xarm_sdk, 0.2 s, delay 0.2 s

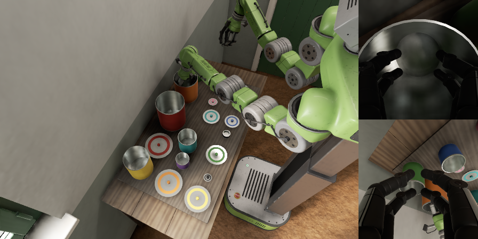R 518 -420 241, 25 28 -93, -75 67 0, 9, tips 18 -12 146, 18 12 147, -18 12 146, -18 -12 146. L 655 -152 120, 18 -10 -98, -48 -88 0, 55, tips 18 36 147, 18 -35 147, -18 -35 147, -18 36 147. Base. Camera 231 668 1167, 28 -46 -84, -90 -43 -6
right.set_servo_cartesian([517.6, -419.7, 240.8, 179.9, 21.8, -131.7])
right.set_gripper_position(58)
right.move_thumb(18.4, -12.4, 146.5)
right.move_index(18.4, 12.2, 146.7)
right.move_middle(-18.4, 11.6, 146.3)
right.move_ring(-18.4, -11.5, 146.3)
left.set_servo_cartesian([655.4, -152.3, 119.7, 179.9, -11.5, -28.4])
left.set_gripper_position(368)
left.move_thumb(18.4, 35.6, 146.9)
left.move_index(18.4, -35.0, 146.9)
left.move_middle(-18.4, -35.3, 146.9)
left.move_ring(-18.4, 36.5, 146.6)
base.move(0.0, 0.0, 0.0)

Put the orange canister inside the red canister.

right.set_servo_cartesian([517.5, -419.7, 240.9, 179.9, 21.8, -131.7])
right.set_gripper_position(56)
right.move_thumb(18.4, -12.6, 146.1)
right.move_index(18.4, 12.4, 146.7)
right.move_middle(-18.4, 12.3, 147.1)
right.move_ring(-18.4, -12.3, 147.1)
left.set_servo_cartesian([655.1, -152.8, 117.9, 179.9, -11.6, -28.4])
left.set_gripper_position(559)
left.move_thumb(18.4, 50.1, 146.0)
left.move_index(18.4, -50.1, 146.0)
left.move_middle(-18.4, -49.3, 146.0)
left.move_ring(-18.4, 47.2, 146.5)
